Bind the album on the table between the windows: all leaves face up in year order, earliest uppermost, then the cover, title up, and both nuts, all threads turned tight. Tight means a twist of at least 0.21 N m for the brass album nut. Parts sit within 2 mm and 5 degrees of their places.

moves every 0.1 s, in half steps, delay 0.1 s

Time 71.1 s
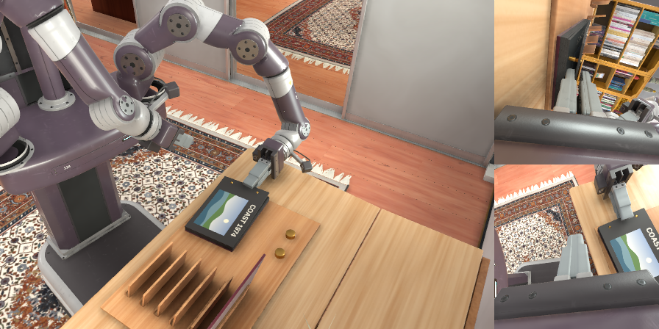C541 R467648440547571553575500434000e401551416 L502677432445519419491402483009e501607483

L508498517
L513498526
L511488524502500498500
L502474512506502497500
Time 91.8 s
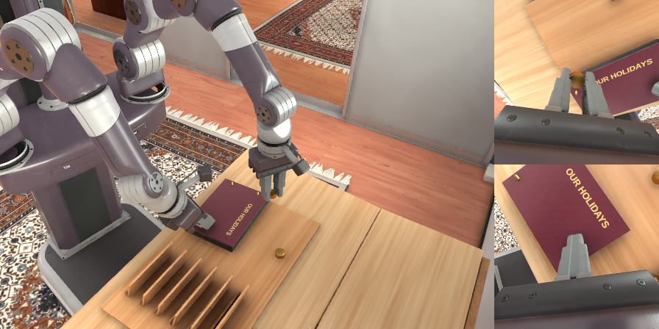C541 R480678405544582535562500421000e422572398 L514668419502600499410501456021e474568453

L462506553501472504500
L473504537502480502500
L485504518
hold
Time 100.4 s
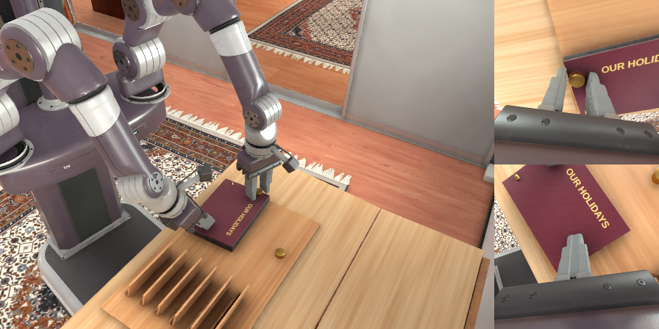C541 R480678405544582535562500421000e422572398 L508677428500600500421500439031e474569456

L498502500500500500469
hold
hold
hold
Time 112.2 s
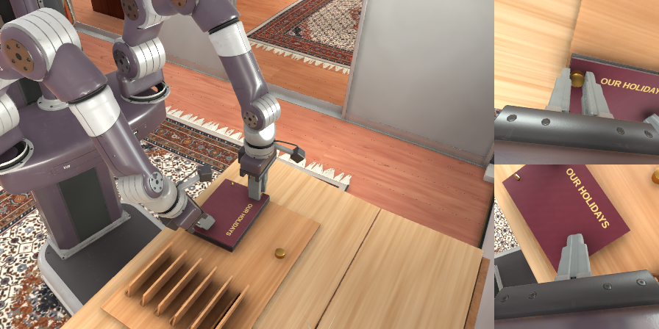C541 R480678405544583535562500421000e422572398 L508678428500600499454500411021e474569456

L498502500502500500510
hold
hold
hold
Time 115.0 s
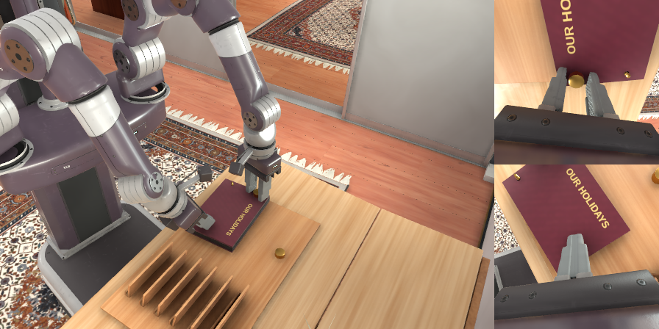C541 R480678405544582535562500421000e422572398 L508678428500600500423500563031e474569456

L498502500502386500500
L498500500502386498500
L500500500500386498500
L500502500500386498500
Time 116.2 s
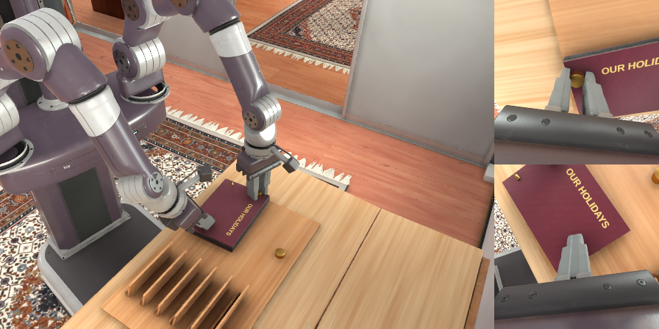C541 R480678405544582535562500421000e422572398 L508678428500600500421500438021e474569456

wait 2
L498502500500548500500
L498502500500594500500
L498502500500612500500
L498502500500614502500
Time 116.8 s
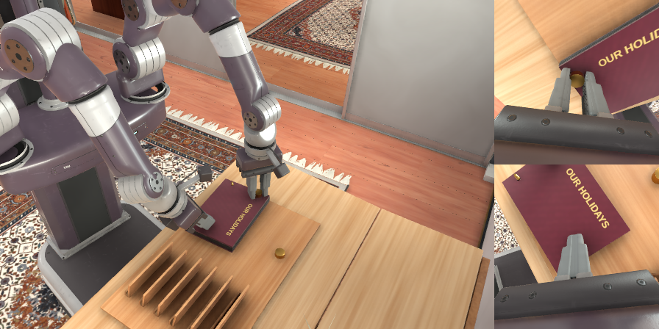C541 R480678405544582535562500421000e422572398 L508678428500600500403500477021e474569456

L498502500500616502500
L498502500498616502500
L498502500498614502500
L498502500500614502500
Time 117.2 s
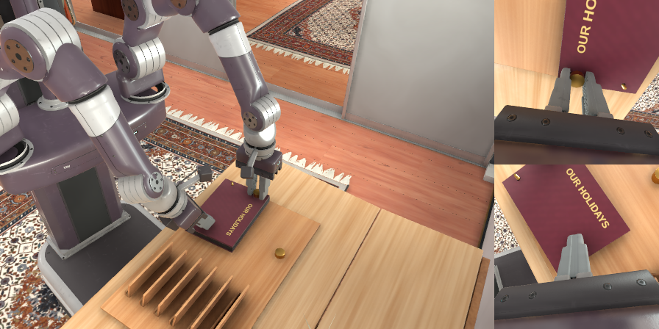C541 R480678405544582535562500421000e422572398 L508678428501600500418501557021e474569456

L498502500500614502500
L498502500500614502500
L498502500500614502500
L498502500499614504500
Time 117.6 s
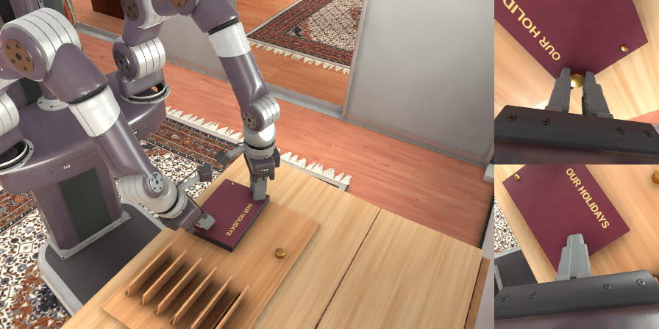C541 R480678405544582535562500421000e422572398 L508678428501600500486500599021e474569456

L498502500499616504500
L498502500500616502500
L498502500500614502500
L498502500500614502500
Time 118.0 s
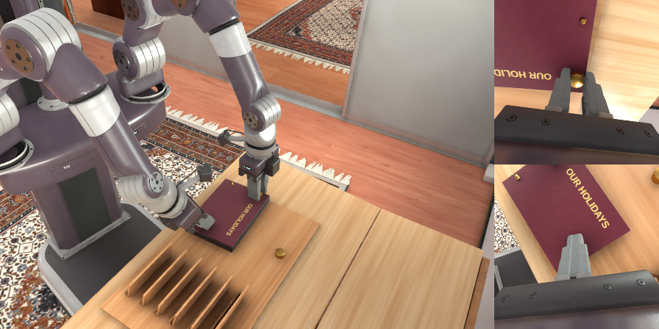C541 R480678405544582535562500421000e422572398 L508678428500600500564500577021e474569456

L498502500498616502500
L498502500498616502500
L498502500498616502500
L498502500500616502500
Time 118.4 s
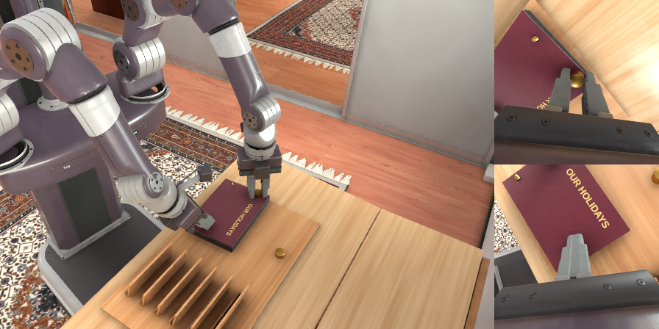C541 R480678405544582535562500421000e422572398 L508678428501600500600499504021e474569456

L498502500500616502500
L498502500500616502500
L498502500500616502500
L498502500499616504500
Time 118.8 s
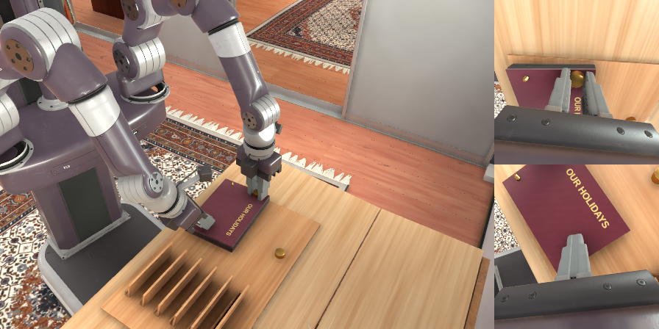C541 R480678405544582535562500421000e422572398 L508678428501600500570499429021e474569456

L498502500499618504500
L498502502500618502500
L498502500500616500500
L498502500500610500500
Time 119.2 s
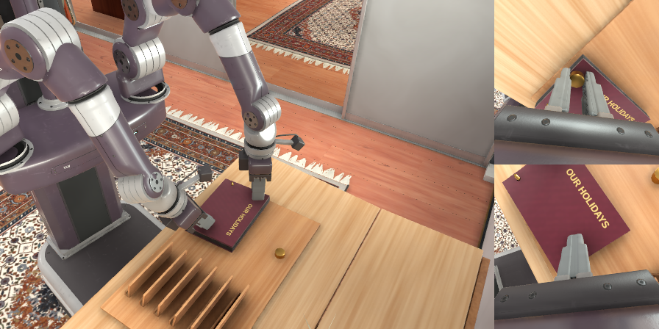C541 R480678405544582535562500421000e422572398 L508678428500600499495499400021e474569456

L498502500500572500500
hold
hold
L498502500500504500500
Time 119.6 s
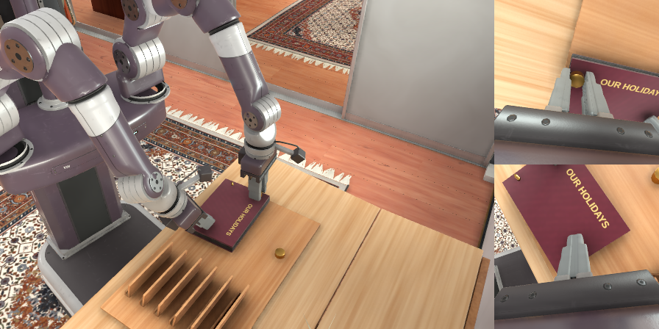C541 R480678405544582535562500421000e422571398 L508678428500600500455500410021e474569456

hold
hold
L498502500500502500510
hold
hold
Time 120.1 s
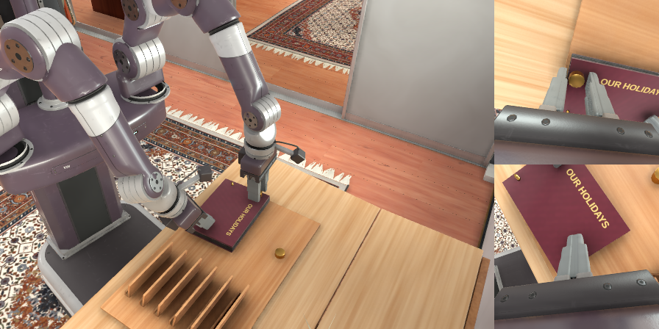C541 R480678405544582535562500421000e422571398 L508678428500600500455500411031e474569456

hold
L500500500500492500500
L500500500500454500500
L500502500500412500500
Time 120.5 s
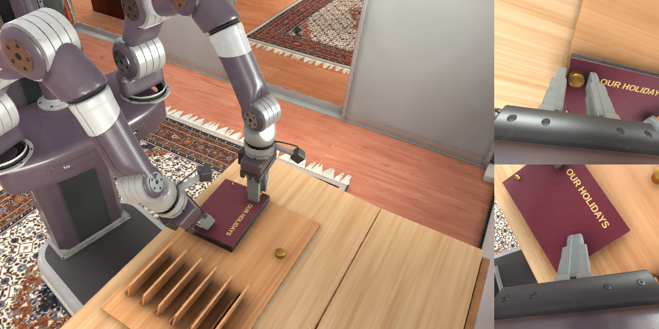C541 R480678405544582535562500421000e422572398 L508678428500600500460500409031e474569456

L500502502502390500500
L498502502502386500500
L498502500500386498500
L498502500500386498500
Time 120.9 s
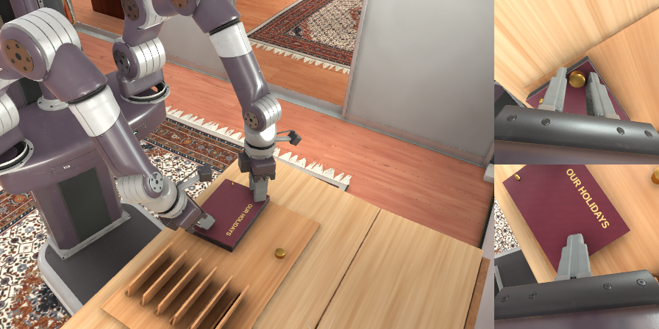C541 R480678405544582535562500421000e422572398 L508678428500600500536500407031e474569456

L500502500502386500500
L500502500502384500500
L500502500500384500500
L498502500500386500500
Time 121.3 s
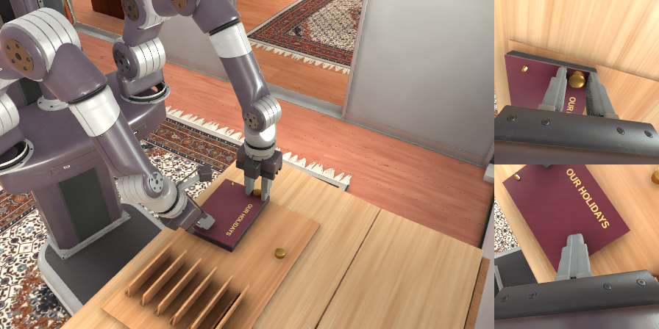C541 R480678405544582535562500421000e422572398 L508678428500600500593500464031e474569456

L498502500500386500500
L498502500502386500500
L500500500502386500500
L500500500500386498500
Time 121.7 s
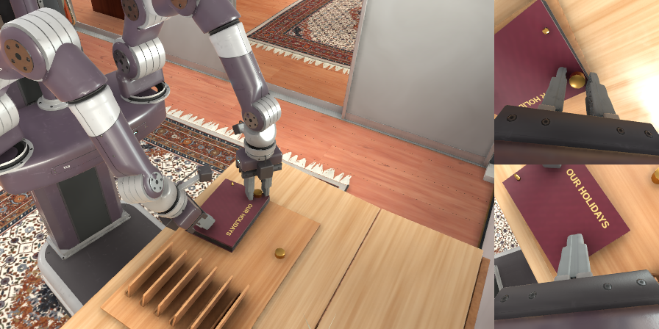C541 R480678405544582535562500421000e422572398 L508678428500600500589500545031e474569456

L500502500500384498500
L498502500500384500500
L498502500500386500500
L500502502500386500500
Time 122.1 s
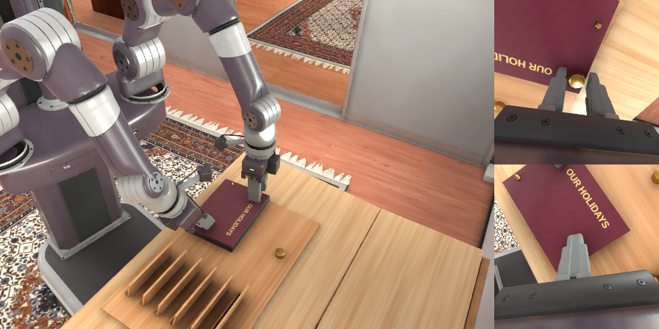C541 R480678405544582535562500421000e422572398 L508678428500600500526500597031e474569456

L500502502502386500500
L498502500502386500500
L498502498500386500500
L500502500500384498500
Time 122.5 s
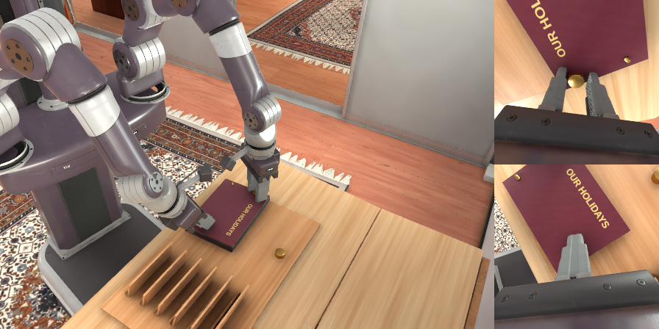C541 R480678405544582535562500421000e422572398 L508678428500600500446500584031e474569456

L500500502500384498500
L498500500500386500500
L498502500500386500500
L500502500502386500500
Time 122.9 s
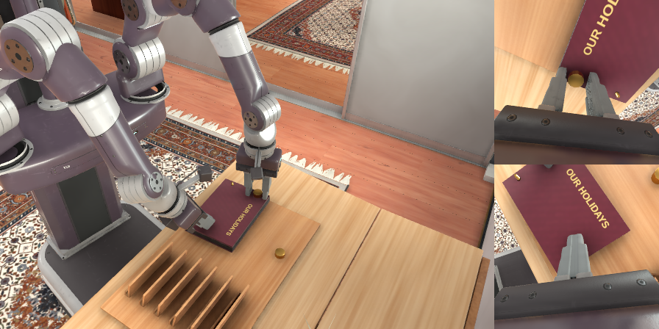C541 R480678405544582535562500421000e422572398 L508678428500600500401500517031e474569456

L500502500502386498500
L500502500500392498500
L498502500500432500500
L498502500500474500500
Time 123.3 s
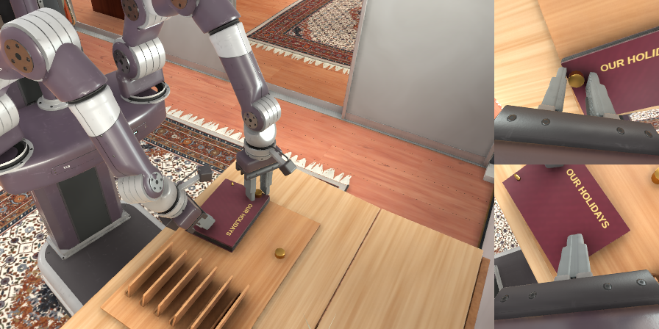C541 R480678405544582535562500421000e422572398 L508678428500600500418500442031e474569456

hold
L500502500500500500469
hold
hold
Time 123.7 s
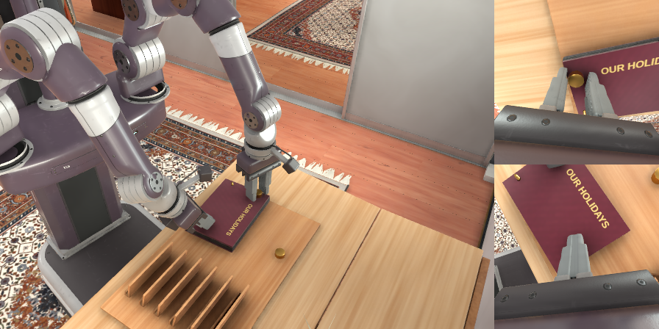C541 R480678405544582535562500421000e422572398 L508678428500600500421500438021e474569456

L498500500
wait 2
L498502500500548500500
L498502500500594500500
L498502500498616500500
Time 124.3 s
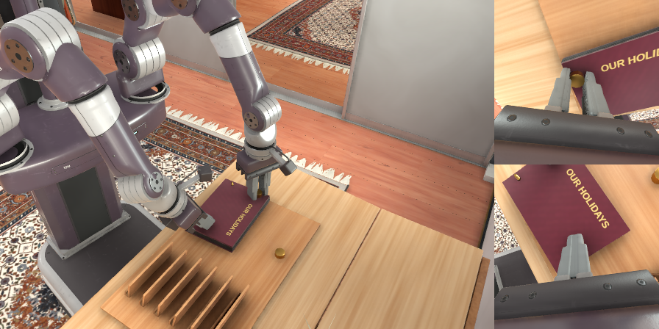C541 R480678405544582535562500421000e422571398 L508678428500600500410500457021e474569456

L498502500498616500500
L498502500498618502500
L498502500500618502500
L498502500500618500500
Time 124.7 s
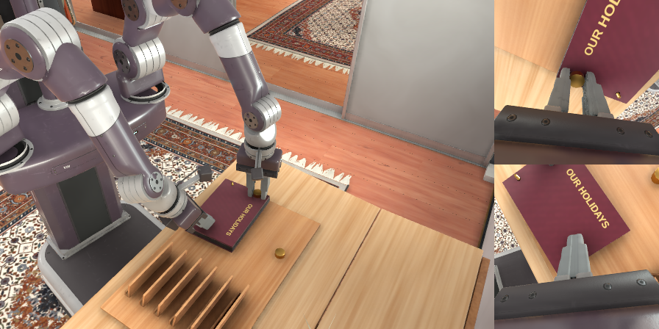C541 R480678405544582535562500421000e422571398 L508678428500600500407500536022e474569456

L498502500500620502500
L498502502500622502500
L498502502500620502500
L498502502500622502500
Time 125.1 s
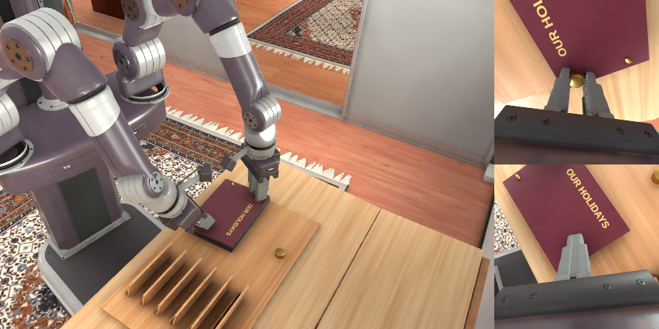C541 R480678405544582535562500421000e422571398 L508678428501600500464501593022e474569456

L498502502500620502500
L498502502500620500500
L498502502500622500500
L498502502500620500500
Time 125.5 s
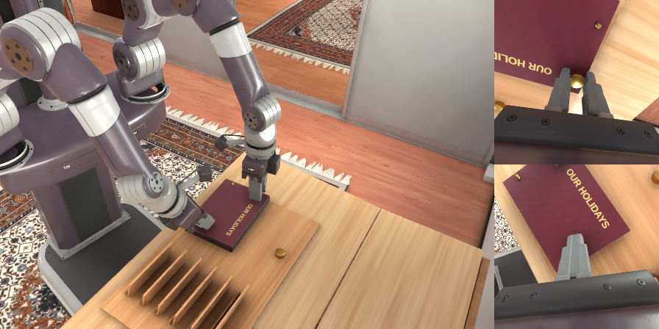C541 R480678405544582535562500421000e422571398 L508678428500600500545500589022e474569456

L500502500500622500500
L500502498500620500500
L498502500500620502500
L496502499498620500500
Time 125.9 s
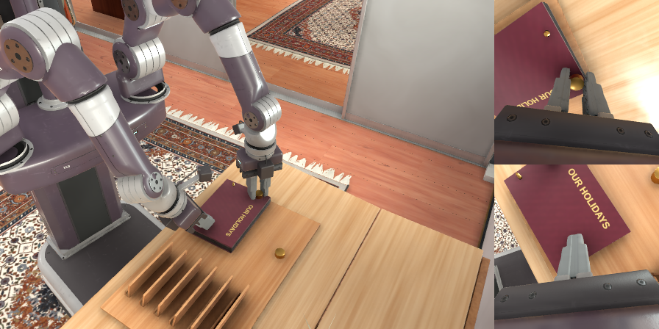C541 R480678405544583535562500421000e422571398 L508678428500600500596500527022e474569456

L494502497498620502500
L490502497500622502500
L488502498500622502500
L486502500501622504500
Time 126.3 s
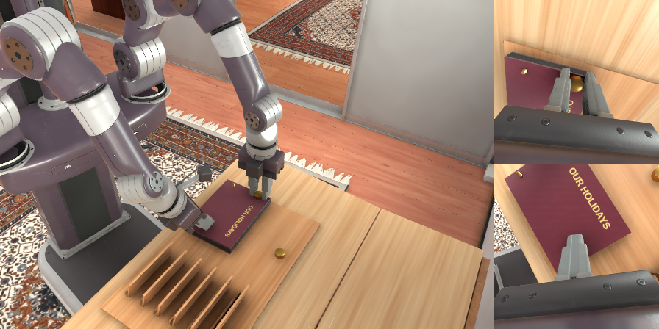C541 R479678404544583535562500421000e421571398 L509678428501600500585499447022e474569456

L490502501502622502500
L492502501500620502500
L492502503500622502500
L494502503502622502500
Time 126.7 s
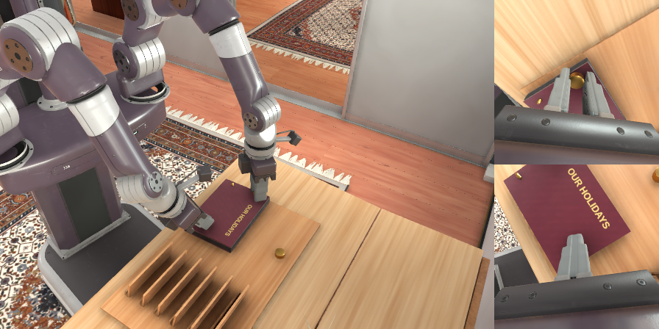C541 R479678405544583535562501421000e421571398 L508678427501600499517499401022e474569456

L495502503502614502500
L497502504500574502500
L497502504500530500500
hold
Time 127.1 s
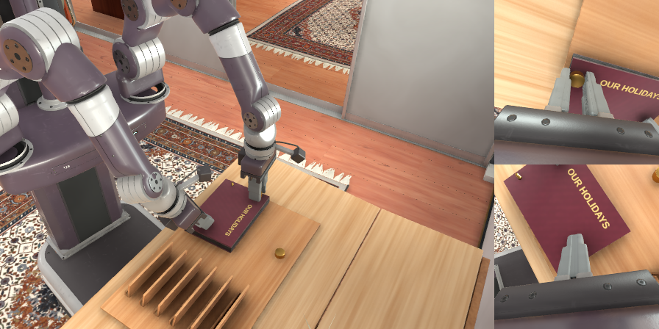C541 R479678405544583535562501421000e422571398 L508678427500600499457499410021e474569456

hold
L497502504502506502514
hold
hold
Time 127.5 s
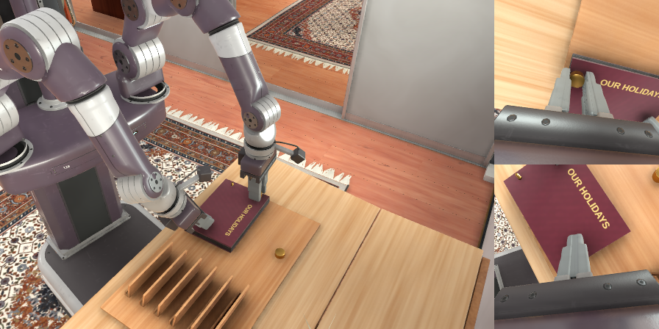C541 R480678405544583535562501421000e422571398 L508678427500600499456499410021e474569456

hold
hold
hold
L500502500500494500500
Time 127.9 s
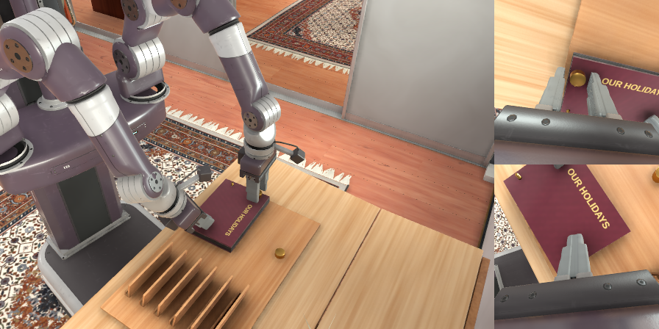C541 R480678405544583535562500421000e422571398 L507678428500600500455500411035e474569456

L500500500500454498500
L500498500500412498500
L500498500500392500500
L500498500500388500500
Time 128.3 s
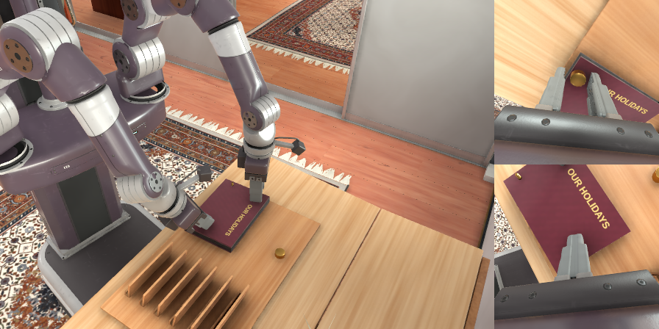C541 R480678405544583535562500421000e422571398 L508678428500600500495500400035e474569456

L500498500502386500500
L500496500502386500500
L500498500500386500500
L500498500500386500500
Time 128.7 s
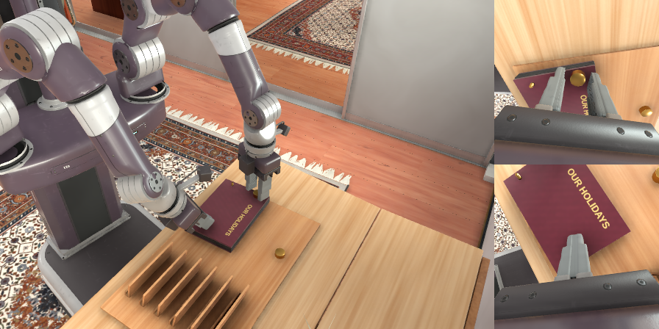C541 R480678405544583535562500421000e422571398 L508677428500600500570500429035e474568456

L500498500502386500500
L500496500502386500500
L498498502502386500500
L498498502500386500500
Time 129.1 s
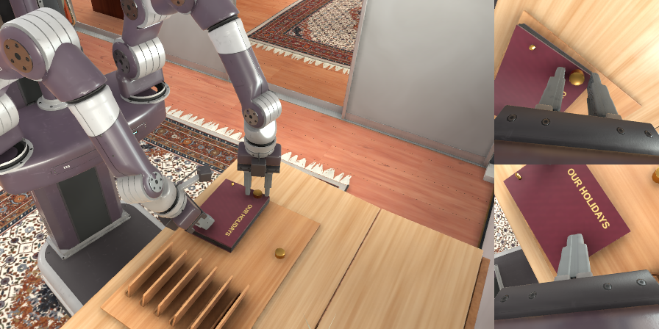C541 R480678405544583535562500421000e422571398 L508676428500600500600500504035e473568457

L500496500500386498500
L500496500502386500500
L500498500502386500500
L500498500500386500500
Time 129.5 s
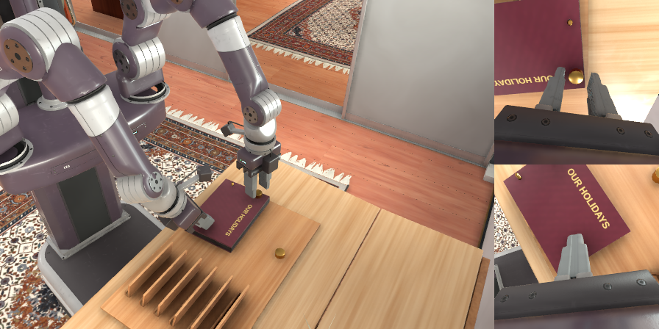C541 R480678405544583535562500421000e422571398 L508675428500600500565500576035e473567457

L500498500500386498500
L500498500500394500506
L501498490498426500500
L505498480498460498500
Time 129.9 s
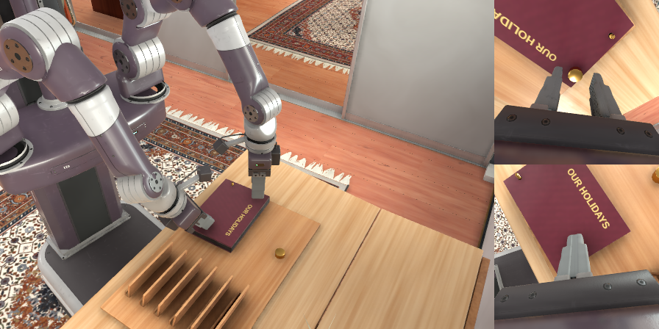C541 R480678405544583535562500421000e422571398 L508674428500600500492500600041e473567457

L511498467497474495500
L514498457495472495500
L515498452493468495500
L515498450493466495500
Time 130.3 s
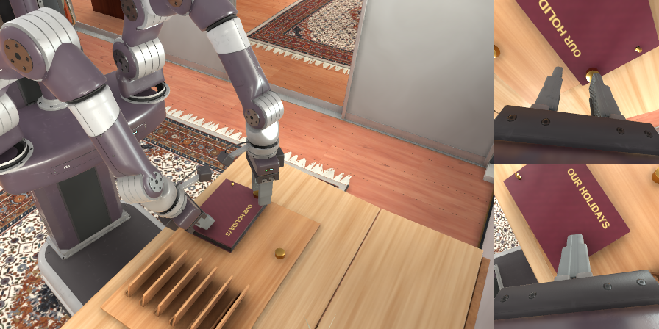C541 R480678405544583535562500421000e422571398 L510673420503600497470504595041e473568455

L517496450493466495500
L517496450493466495500
L517496450493466495500
L515496450493466493500
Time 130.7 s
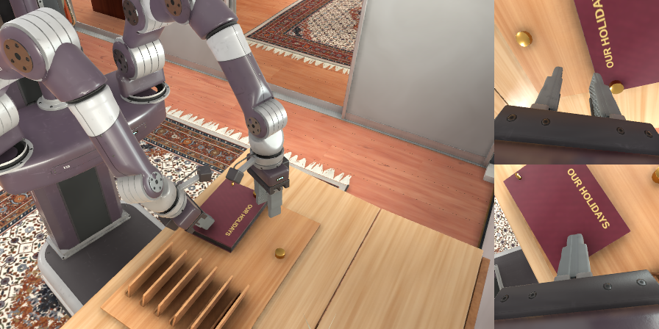C541 R480678405544583535562500421000e422571398 L514672409507600493447509584041e473571451

L515498452495466495500
L515500452495464495500
L513506451494464497500
L508510453494466499500
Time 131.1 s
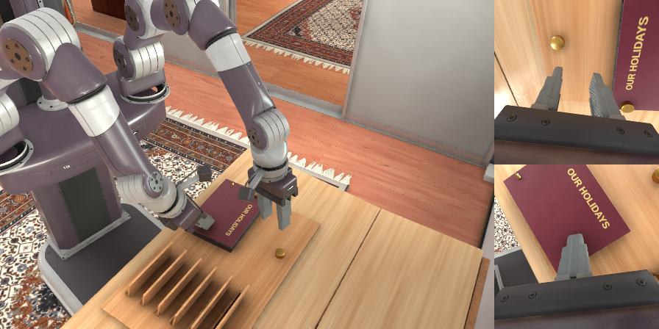C541 R480678405544583535562500421000e422571398 L517671399513599492428514568041e473574446

L506512456494466501500
L505514460494468501500
L504514468496476501500
L503510478498484500500
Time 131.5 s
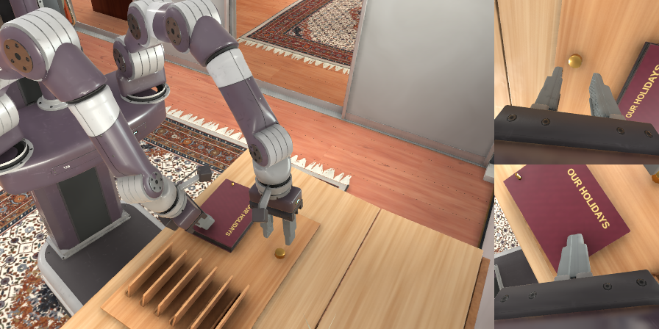C541 R480678405544583535562500421000e422571398 L519673390513599492414515548041e474581440

L501504490498492500500
L500502498
hold
hold
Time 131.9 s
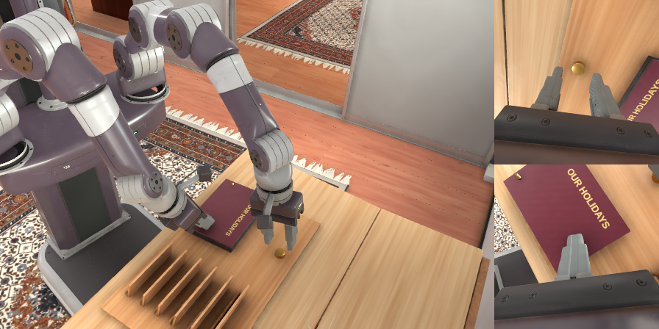C541 R480678405544583535562500421000e422571398 L519674388513599492411516543041e475583438

hold
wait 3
L500506500501494504494
L500512500505488509500
L502516498508482515500
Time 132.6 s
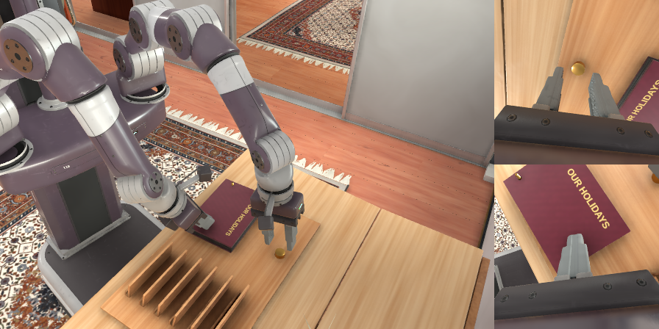C541 R480678405544583535562500421000e422571398 L519675388512599493410514541035e475583438

L502522498508480517500
L500530498506486513500
L498538500503492506500
L498534500
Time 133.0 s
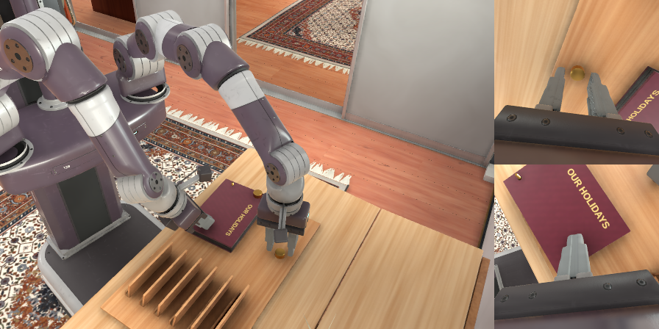C541 R480678405544583535562500421000e422571398 L520680387502600499405502531035e479591435

L500524500
hold
hold
hold
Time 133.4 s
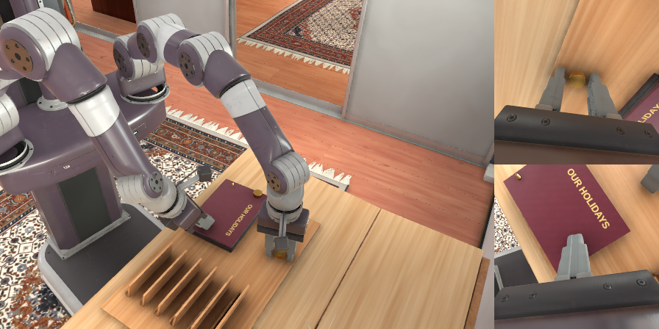C541 R480678405544583535562500421000e422571398 L520684387502600499405502530035e480595434

R500510502
R500508502 L500502502500500500465
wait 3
L500498500
L497482504500496498500
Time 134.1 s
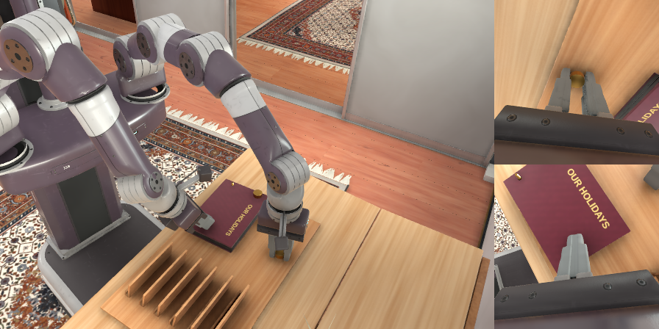C541 R480678405544583535562500421000e422571398 L520684387501600499405502530021e480595434

L495462509499490496500
L489438521497482495500
L483424534495476495500
L471440553498468498500
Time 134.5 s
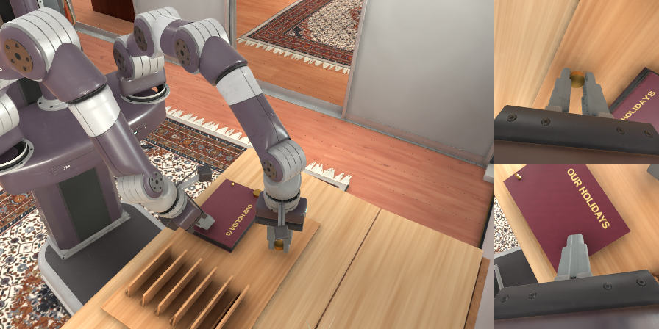C541 R480678405544583535562500421000e422571398 L519676389504600497403505523021e477587437

L462466570500462500500
L457488577501460504500
L455498581501460504500
L454504583503460505500
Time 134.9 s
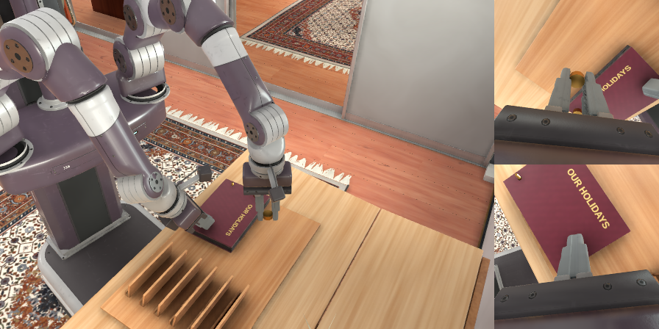C541 R480678405544583535562500421000e422571398 L511667402506600497400506498021e471572446

L454504585503462505500
L454504583501462506500
L454504583501460506500
L455506581503460505500
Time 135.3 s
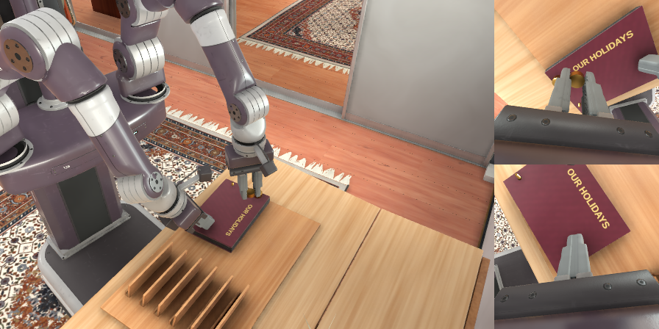C541 R480678405544583535562500421000e422571398 L502668419503600498405503470021e466563456

L457506577503462505500
L466504560501470504500
L476502543502480502500
L487502522
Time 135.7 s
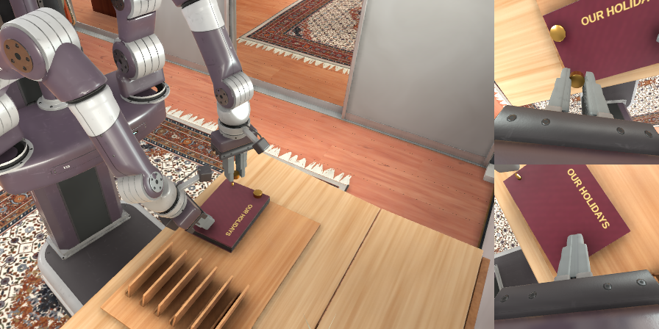C541 R480678405544583535562500421000e422571398 L493668434501600499415500447021e462558464

hold
hold
L500502500500498500500
hold
